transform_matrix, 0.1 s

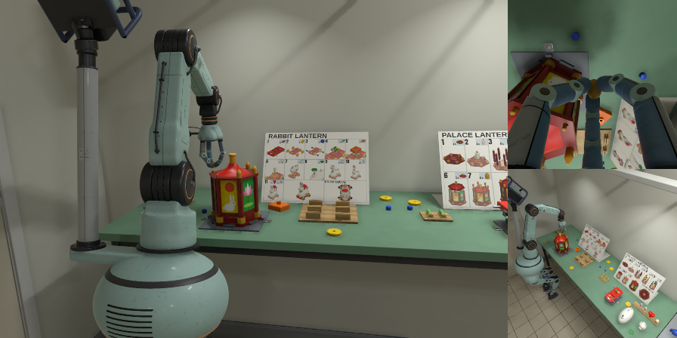R 408 46 984, 1 1 -100, 88 -47 0, 9, tips 0 -10 146, 12 7 145, -12 7 146. Base. Camera -951 -478 1274, 94 25 -21, 25 -97 -4
matrix: 0.466 0.885 0.007 0.408 0.885 -0.466 0.007 0.046 0.009 0.003 -1.000 0.984; gripper: 0.009; thumb: 0.000 -0.010 0.146; index: 0.012 0.007 0.145; middle: -0.012 0.007 0.146
base: 0.000 0.000 0.000

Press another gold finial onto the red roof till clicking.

matrix: 0.467 0.884 0.000 0.387 0.884 -0.467 -0.001 0.004 -0.001 0.001 -1.000 1.003; gripper: 0.020; thumb: 0.000 0.014 0.130; index: -0.017 -0.011 0.121; middle: 0.017 -0.010 0.122
